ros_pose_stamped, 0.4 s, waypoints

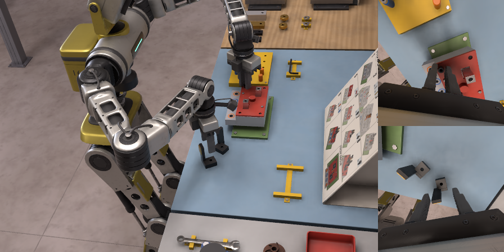R 355 -195 970, 0 0 -100, 51 -86 0, 50. L 427 106 972, 0 1 -100, 83 -56 -1, 17. Base. Camera 670 -1291 2017, -24 72 -65, 97 22 -12
right_pose: {position: {x: 0.3549, y: -0.1953, z: 0.9700}, orientation: {x: 0.965, y: 0.262, z: 0.000, w: 0.001}}
right_gripper: {position: 0.0502}
left_pose: {position: {x: 0.4266, y: 0.1062, z: 0.9721}, orientation: {x: -0.883, y: -0.469, z: 0.001, w: 0.004}}
left_gripper: {position: 0.0171}
base: {forward: 0.0000, left: 0.0000, turn_left: 0.000}

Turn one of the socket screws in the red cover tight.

right_pose: {position: {x: 0.3549, y: -0.1953, z: 0.9701}, orientation: {x: 0.965, y: 0.262, z: 0.000, w: 0.001}}
left_pose: {position: {x: 0.4265, y: 0.1062, z: 0.9721}, orientation: {x: -0.562, y: -0.827, z: -0.004, w: 0.001}}
